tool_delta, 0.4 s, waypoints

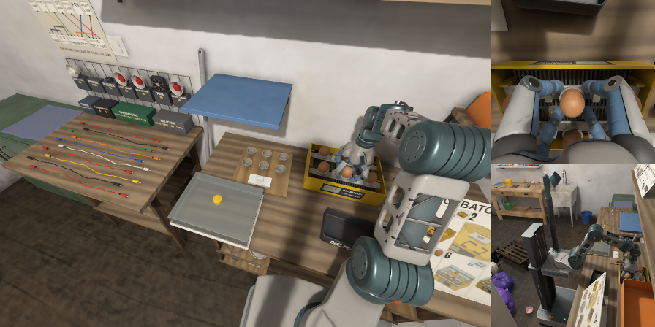R 410 604 493, 0 100 0, -46 0 89, 52, tips 0 -36 157, 36 0 157, 0 36 157, -36 0 157. Base. Head 18 48. Camera 1548, 0 74 67, 100 0 0

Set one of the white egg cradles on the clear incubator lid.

R500500512500500500490t500507499i490500497m500491497r509500497 B500500500 E499500
